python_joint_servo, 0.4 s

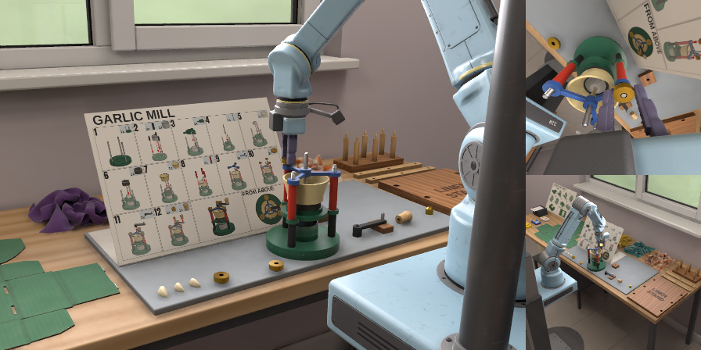R joints 16 34 29 112 -36 47 -57, 526 47 947, 0 1 -100, 95 -30 0, 27. Torso joints 532. Base. Camera -412 693 1252, 81 -50 -29, -52 -85 1
arm.servo_j([0.276, 0.586, 0.502, 1.952, -0.623, 0.815, -1.002])
arm.gripper.move(0.027)
torso.move(0.532)
base.move(0.000, 0.000, 0.000)

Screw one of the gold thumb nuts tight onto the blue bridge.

arm.servo_j([0.082, 0.562, 0.265, 1.928, -0.425, 0.782, -0.243])
arm.gripper.move(0.021)
